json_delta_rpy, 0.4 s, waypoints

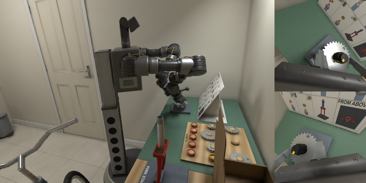R 464 -31 833, 51 26 -82, 24 -96 -15, 0. L 432 95 834, 57 2 -82, 26 -95 16, 0. Base. Camera 78 -1183 1390, 2 94 -33, 100 -5 -8

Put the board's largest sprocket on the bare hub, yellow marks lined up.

{"right": {"position": {"x": 3.8, "y": -15.4, "z": 21.7}, "rotation": {"roll": 0.9, "pitch": 0.3, "yaw": 0.2}}, "left": {"position": {"x": -5.0, "y": 13.9, "z": 21.4}, "rotation": {"roll": -1.0, "pitch": 0.0, "yaw": -0.6}}, "base": {"forward": 0.0, "left": 0.0, "turn_left": 0.1}}
